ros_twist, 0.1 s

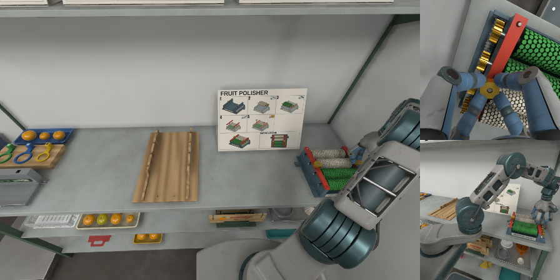R 442 -501 93, 0 0 -100, 40 92 0, 23, tips 0 -22 156, 22 0 156, 0 20 156, -20 0 156. Base. Camera 20 158 718, 68 -4 -73, -5 -100 0

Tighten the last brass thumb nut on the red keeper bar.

twist: {linear: {x: 0.001, y: 0.000, z: 0.004}, angular: {x: 0.01, y: 0.00, z: -1.05}}
gripper: {position: 0.007}
thumb: {thumb_x: 0.000, thumb_y: 0.059, thumb_z: -0.045}
index: {index_x: -0.078, index_y: 0.000, index_z: -0.065}
middle: {middle_x: 0.000, middle_y: -0.080, middle_z: -0.065}
ring: {ring_x: 0.079, ring_y: 0.000, ring_z: -0.065}
cmd_vel: {linear: {x: 0.000, y: 0.000}, angular: {z: 0.00}}
